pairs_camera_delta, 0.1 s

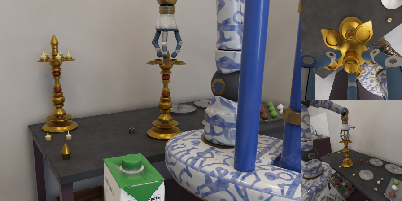R 60 -177 1222, -1 97 23, 75 16 -64, 44, tips 0 -30 147, 26 15 147, -25 15 146. Base. Camera 443, 0 -97 -24

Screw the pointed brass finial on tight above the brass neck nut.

position x=-1 y=-4 z=-2 grip=+1 thumb thumb_x=+0 thumb_y=+0 thumb_z=+0 index index_x=+0 index_y=+0 index_z=+0 middle middle_x=+0 middle_y=+0 middle_z=+0 | base forward=+0 left=+0 turn_left=+0.0
